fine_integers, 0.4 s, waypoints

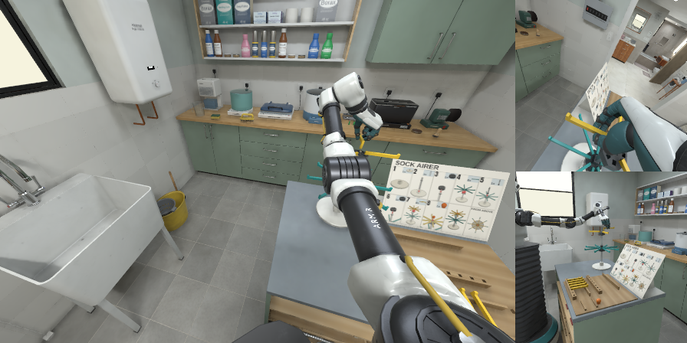R 459 -680 390, 17 -17 -97, -65 -76 2, 4, tips 15 37 124, 24 56 125, 7 57 125, -10 42 57, -22 41 52. Base. Camera 71 -44 692, 72 -34 -60, -43 -90 0
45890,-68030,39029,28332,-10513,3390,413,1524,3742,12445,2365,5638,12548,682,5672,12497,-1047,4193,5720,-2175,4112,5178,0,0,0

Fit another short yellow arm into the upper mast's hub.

46095,-67825,38805,28252,-10421,3829,0,1594,4531,12216,2283,5234,12418,645,5276,12320,-1067,4213,5703,-2099,4031,5242,7,9,3
